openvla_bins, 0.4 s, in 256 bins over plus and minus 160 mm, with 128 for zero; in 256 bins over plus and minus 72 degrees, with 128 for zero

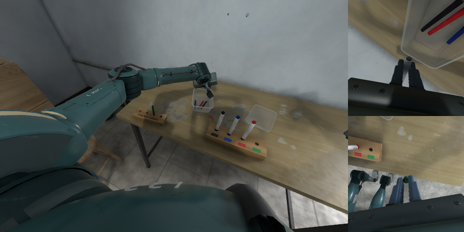R 479 46 337, -1 70 71, 100 2 -1, 12. L 187 -168 718, 37 5 93, -92 12 37, 13. Base. Camera 496, 0 -70 -72

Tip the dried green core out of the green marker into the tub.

128 128 128 128 128 128 0 126 138 135 156 132 164 0 128 128 128
